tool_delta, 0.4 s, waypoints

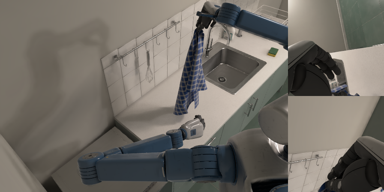R 251 690 1168, -27 88 39, 15 -36 92, 0, tips 21 53 178, 30 71 178, 6 69 177, -18 70 173, -39 73 155. L 206 1218 917, -4 56 83, -100 -1 -4, 45, tips 22 -33 176, 30 -100 178, 6 -100 178, -18 -100 173, -39 -103 155. Camera 1425, -4 72 70, 100 6 0

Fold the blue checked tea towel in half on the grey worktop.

R500500500t502521493i499492497m501497498r500500500l500501500 L500500500500500500499t500500500i500501500m500501500r500501500l500501500
